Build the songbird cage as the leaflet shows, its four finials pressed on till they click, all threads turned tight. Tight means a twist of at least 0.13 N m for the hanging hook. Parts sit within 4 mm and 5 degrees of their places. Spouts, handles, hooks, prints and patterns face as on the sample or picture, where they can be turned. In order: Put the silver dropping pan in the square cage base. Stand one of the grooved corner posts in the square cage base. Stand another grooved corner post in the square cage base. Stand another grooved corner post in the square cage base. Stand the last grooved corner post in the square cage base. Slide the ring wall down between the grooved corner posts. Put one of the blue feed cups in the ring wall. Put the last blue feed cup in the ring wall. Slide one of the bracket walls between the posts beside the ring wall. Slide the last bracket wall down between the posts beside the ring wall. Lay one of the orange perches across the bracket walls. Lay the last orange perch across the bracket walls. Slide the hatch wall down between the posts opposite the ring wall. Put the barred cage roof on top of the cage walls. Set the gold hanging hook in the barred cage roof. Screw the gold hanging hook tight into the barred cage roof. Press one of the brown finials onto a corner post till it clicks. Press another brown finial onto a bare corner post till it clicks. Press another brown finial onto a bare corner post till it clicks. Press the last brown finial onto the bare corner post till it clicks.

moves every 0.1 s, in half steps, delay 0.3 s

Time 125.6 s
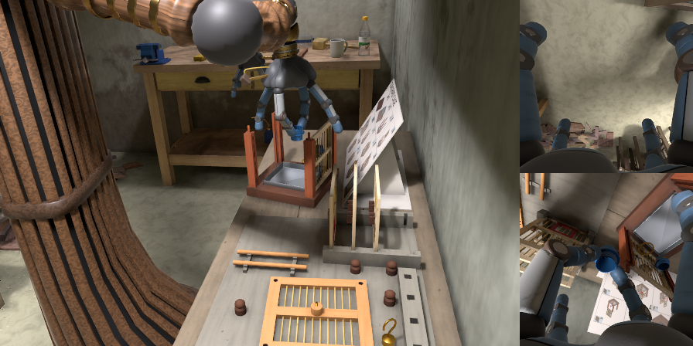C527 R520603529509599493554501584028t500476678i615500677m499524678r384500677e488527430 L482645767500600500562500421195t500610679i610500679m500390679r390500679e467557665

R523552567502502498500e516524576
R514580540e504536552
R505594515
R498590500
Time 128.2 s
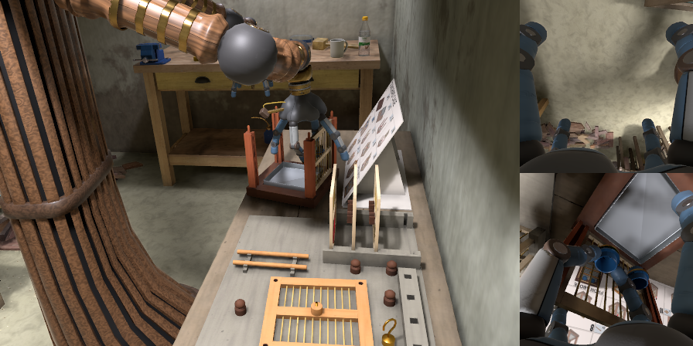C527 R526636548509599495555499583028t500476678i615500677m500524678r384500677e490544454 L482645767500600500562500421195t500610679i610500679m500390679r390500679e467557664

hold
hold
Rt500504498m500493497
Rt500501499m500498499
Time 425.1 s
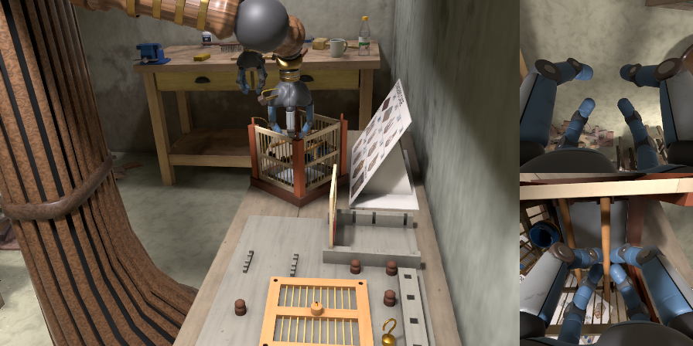C527 R516633573500600500506500600018t500482678i518501678m501519678r483500678e497534474 L482645767500600500562500422060t500540679i539500679m500460679r460500679e476543667

hold
R498500498
R500504498500504500500t500502499m496496497r505503497
R500508498
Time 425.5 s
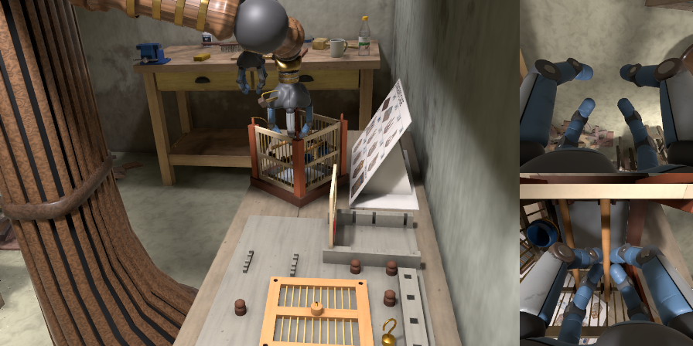C527 R516633573500600500505500600018t500482678i518501678m501519678r483500678e497534474 L482645767500600500562500422060t500540679i539500679m500460679r460500679e476543667

R498510498500502500500
R498508498
R497508496
R497508496
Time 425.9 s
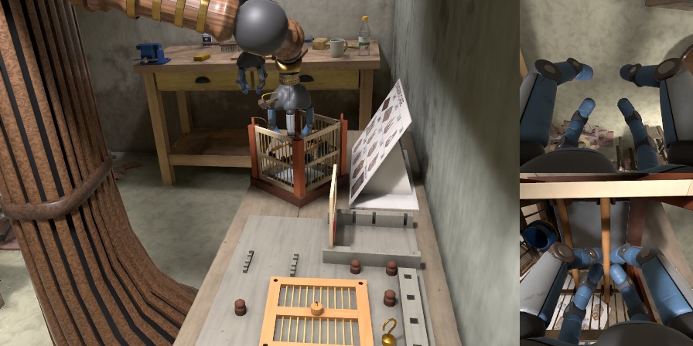C527 R516635573500600500507500600018t500481678i518501678m501519677r483500678e497535475 L482645767500600500562500422060t500540679i539500679m500460679r460500679e476543667

R497508496m496497499
R498508498
R498508498
R498506498
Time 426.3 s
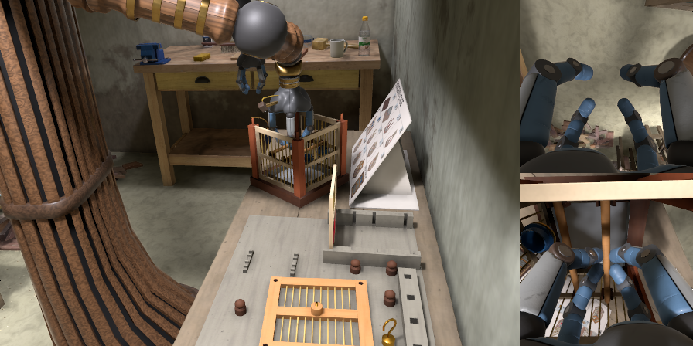C527 R516637573500600500507500600018t500481678i518501678m501519678r483500678e496536475 L482645767500600500562500422060t500540679i539500679m500460679r460500679e476543667

hold
hold
Rr504503498
Rt500501500i498498499m498498499r502502499
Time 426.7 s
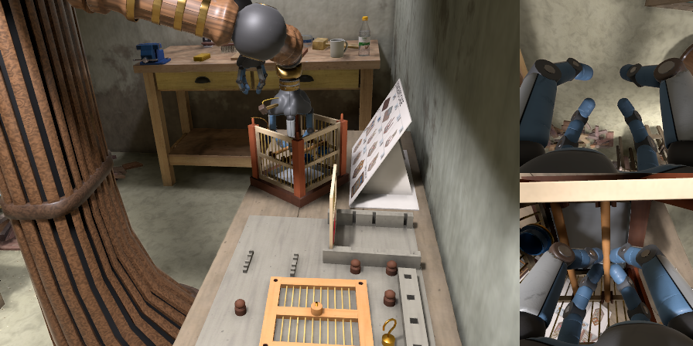C527 R516639573500600500507500600018t500481678i518501678m501519678r483500678e496537475 L482645767500600500562500422060t500540679i539500679m500460679r460500679e476543667

R498500498t500499500i501500500m500501500r499500500
hold
Rt500498500i502500500m500502500r498500500
Rt500498500i502499500m499503500r498501500
Rt500496500i504499500m499504500r496501500
Rt500495500i506499500m499505500r494501500
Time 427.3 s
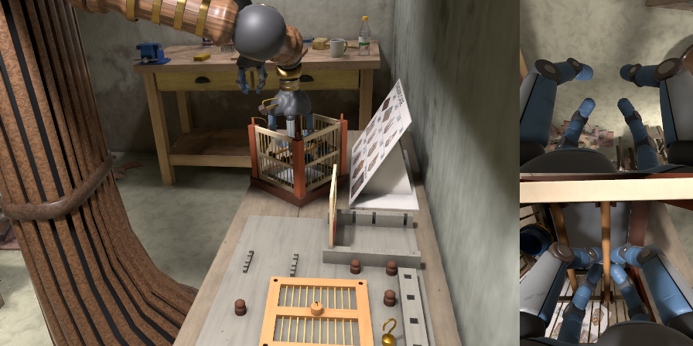C527 R516639573500600500507500600021t500480678i519501678m501520678r481499678e496538475 L482645767500600500562500422060t500540679i539500679m500460679r460500679e476543667

Rm500503501r495500501
Rm500502501r496500501
hold
hold
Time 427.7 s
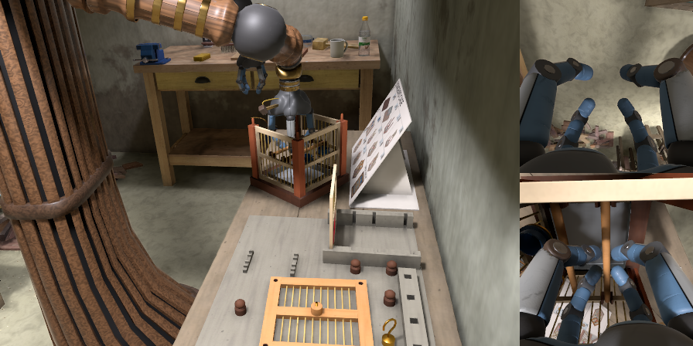C527 R516639573500600500507500600030t500475678i525500678m500525678r476500678e496538475 L482645767500600500562500422060t500540679i539500679m500460679r460500679e476543667

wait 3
R498484498
R498462498
R500438490500502500500e511466492
R502418479500506500500e512456479
